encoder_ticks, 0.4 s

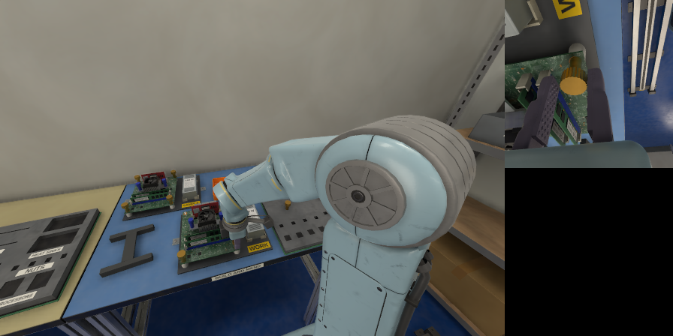R joints 17 4 39 129 -18 55 -82, 367 109 47, 0 0 -100, -100 -2 0, 30. Torso joints 386. Camera 26 160 526, 82 -23 -53, -28 -96 0
2246,2098,2489,3520,1841,2677,1114,30,386

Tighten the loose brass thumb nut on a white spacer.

2280,2103,2510,3517,1832,2678,651,30,386
